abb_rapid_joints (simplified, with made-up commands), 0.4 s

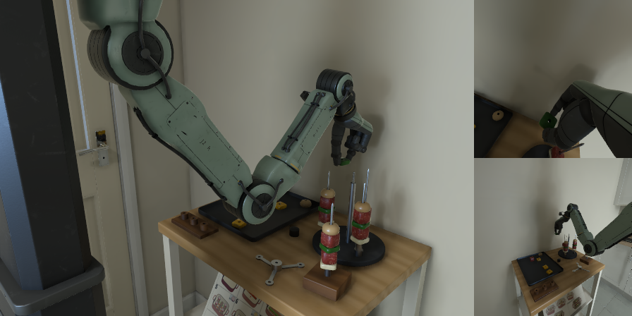R joints 10 31 108 9 -102 5, 696 -45 226, 2 15 -99, 99 -12 0, 17, tips 20 31 149, 20 81 150, 8 54 76, -14 51 67. Torso joints 713. Base. Camera -253 -614 584, 65 69 -32, 73 -69 -1
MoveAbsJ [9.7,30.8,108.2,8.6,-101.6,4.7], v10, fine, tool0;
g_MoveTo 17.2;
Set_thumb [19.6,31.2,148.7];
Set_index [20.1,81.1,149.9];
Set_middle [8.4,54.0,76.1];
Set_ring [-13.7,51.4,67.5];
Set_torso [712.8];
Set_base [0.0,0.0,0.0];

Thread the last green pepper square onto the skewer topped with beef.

MoveAbsJ [21.5,37.2,101.1,25.2,-106.8,-13.4], v300, fine, tool0;
g_MoveTo 2.3;
Set_thumb [20.4,41.7,146.7];
Set_index [21.2,71.0,147.8];
Set_middle [8.4,53.5,76.5];
Set_ring [-13.7,51.4,67.4];
Set_base [0.1,0.0,0.0];
